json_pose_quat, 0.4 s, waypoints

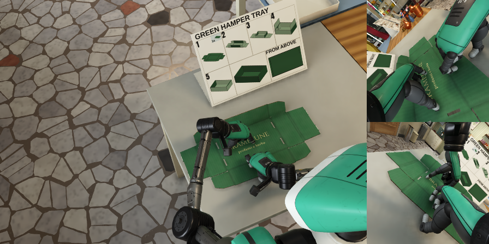R 441 24 1, 13 2 -99, 98 16 13, 23, tips 16 21 106, 16 75 108, 6 43 75, -10 40 66, -22 39 60. L 556 33 15, 2 1 -100, -2 100 1, 61, tips 14 3 126, 16 -101 125, 6 -45 63, -10 -42 56, -22 -42 51. Base. Camera -138 341 1327, 55 -10 -83, -35 -93 -12
{"right": {"position": [0.441, 0.024, 0.001], "rotation": [0.042, 0.647, 0.759, 0.050], "gripper": 0.023, "thumb": [0.016, 0.021, 0.106], "index": [0.016, 0.075, 0.108], "middle": [0.006, 0.043, 0.075], "ring": [-0.010, 0.040, 0.066], "little": [-0.022, 0.039, 0.060]}, "left": {"position": [0.556, 0.033, 0.015], "rotation": [0.012, -0.008, 1.000, 0.006], "gripper": 0.061, "thumb": [0.014, 0.003, 0.126], "index": [0.016, -0.101, 0.125], "middle": [0.006, -0.045, 0.063], "ring": [-0.010, -0.042, 0.056], "little": [-0.022, -0.042, 0.051]}, "base": [0.000, 0.000, 0.000]}

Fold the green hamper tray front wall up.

{"right": {"position": [0.453, 0.025, -0.007], "rotation": [0.040, 0.647, 0.760, 0.048], "gripper": 0.026, "thumb": [0.017, 0.018, 0.107], "middle": [0.006, 0.043, 0.074]}, "left": {"position": [0.556, 0.037, -0.002], "rotation": [0.006, -0.011, 1.000, 0.018], "gripper": 0.046, "thumb": [0.016, -0.004, 0.127], "index": [0.016, -0.089, 0.128], "ring": [-0.011, -0.042, 0.057]}}
